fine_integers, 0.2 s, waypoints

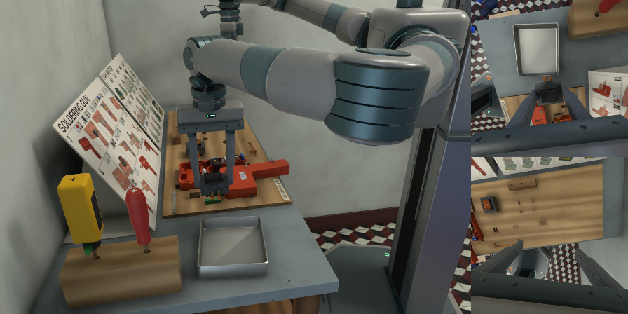R 556 -205 219, 0 0 -100, 0 -100 0, 128. L 513 392 111, 1 0 -100, 96 29 1, 60. Base. Camera 367 1041 475, 13 -89 -43, -99 -13 -3
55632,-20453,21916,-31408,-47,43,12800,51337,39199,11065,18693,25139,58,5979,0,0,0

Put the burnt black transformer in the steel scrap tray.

55591,-20442,21972,-31411,-47,45,12800,47946,45571,10545,18704,25192,78,4958,11,-5,0
